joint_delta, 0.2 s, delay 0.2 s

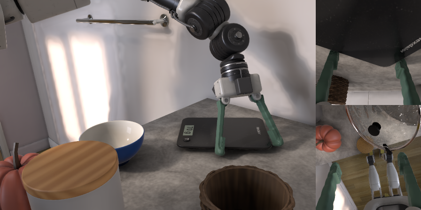R joints 161 -8 -91 88 -84 41 -172, 426 78 294, 0 0 -100, 0 -100 0, 124. L joints -23 110 15 69 -25 34 80, 593 729 19, 45 -20 -87, 41 91 0, 124. Torso joints 429. Camera 987 254 359, -80 49 -36, 55 83 -8

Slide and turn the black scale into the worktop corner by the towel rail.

R501499501501500500502500 L518565424492441553417501
